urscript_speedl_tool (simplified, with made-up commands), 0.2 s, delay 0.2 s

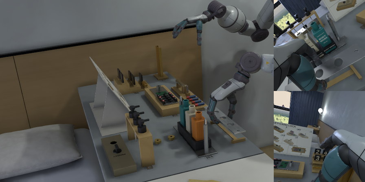R 240 464 1956, -39 84 -38, -92 -40 4, 119, tips 21 -14 152, 30 130 154, 6 130 154. L 293 662 1332, 0 100 0, 97 0 24, 43, tips 21 -26 153, 30 -89 154, 6 -89 154. Camera 737, -4 36 93, 99 10 0

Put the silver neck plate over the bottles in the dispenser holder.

right: speedl(in_tool([0.000, 0.000, 0.000, 0.00, 0.00, 0.00]), a=5)
right: rq_move(0)
right: set_thumb([0.000, 0.000, 0.000])
right: set_index([0.000, 0.000, 0.000])
right: set_middle([0.000, 0.000, 0.000])
left: speedl(in_tool([0.001, -0.132, -0.179, 0.00, 0.00, 0.00]), a=5)
left: rq_move(195)
left: set_thumb([0.000, 0.000, 0.000])
left: set_index([0.000, 0.000, 0.000])
left: set_middle([0.000, 0.000, 0.000])
